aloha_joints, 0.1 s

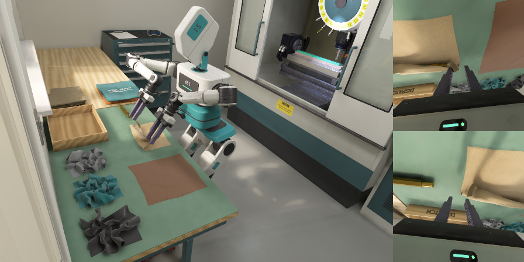R joints 102 34 -96 131 -116 91 -77, 450 -114 64, 57 -6 -82, 10 99 0, 39. L joints 126 43 -124 131 67 -61 87, 478 158 63, 57 -6 -82, 11 99 0, 39. Torso joints 229. Base. Camera 1026 1214 837, -54 -67 -51, -81 59 8
[2.193, 0.758, -2.167, 2.284, 1.166, -1.070, 1.525, 0.30, 1.774, 0.594, -1.681, 2.278, -2.030, 1.595, -1.349, 0.31, 0.229, 0.000, 0.000, 0.000]

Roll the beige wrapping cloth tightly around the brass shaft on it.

[2.247, 0.779, -2.139, 2.187, 1.422, -1.088, 1.311, 0.32, 1.811, 0.648, -1.613, 2.210, -1.850, 1.585, -1.482, 0.32, 0.229, 0.000, 0.000, 0.000]
